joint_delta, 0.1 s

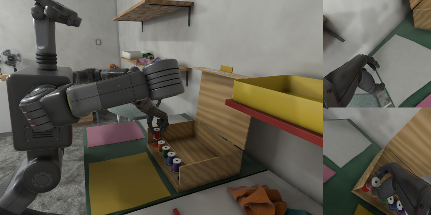R joints 113 24 -111 123 56 -74 103, 436 -28 95, 0 0 -100, 100 9 0, 24, tips 15 25 124, 24 64 126, 7 63 125, -10 43 56, -22 42 51. L joints 81 68 -73 108 66 -62 33, 530 312 108, 0 0 -100, -98 17 0, 49, tips 15 -15 125, 24 -79 125, 6 -79 125, -10 -40 66, -22 -39 60. Torso joints 219. Base. Camera 147 -816 492, 35 88 -32, 93 -37 -1

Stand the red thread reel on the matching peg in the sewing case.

R492501495498490502502485t502513497i498491497m500497499r500500500l500500500 L500500500500500500500501t500500500i500500500m500500500r500500499l500500500 B500500500
